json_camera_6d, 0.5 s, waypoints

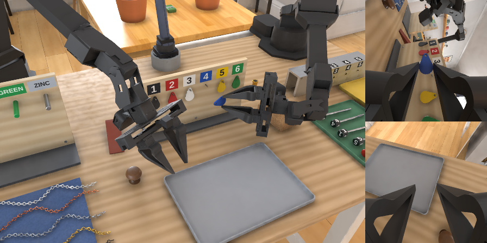R -13 81 621, 48 86 17, -67 49 -56, 35. L 104 -47 747, -99 -11 12, 4 -89 -45, 23. Camera 558, 1 -77 -64
{"right": {"position": [-0.013, 0.081, 0.621], "rotation": [0.566, -0.151, -0.811, -0.672, 0.486, -0.559], "gripper": 0.035}, "left": {"position": [0.104, -0.047, 0.747], "rotation": [-0.159, 0.437, -0.885, 0.042, -0.893, -0.448], "gripper": 0.023}}

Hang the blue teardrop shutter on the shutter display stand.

{"right": {"position": [-0.013, 0.081, 0.621], "rotation": [0.564, -0.146, -0.813, -0.676, 0.483, -0.556], "gripper": 0.035}, "left": {"position": [0.100, -0.072, 0.775], "rotation": [-0.390, 0.476, -0.789, 0.148, -0.813, -0.564], "gripper": 0.020}}
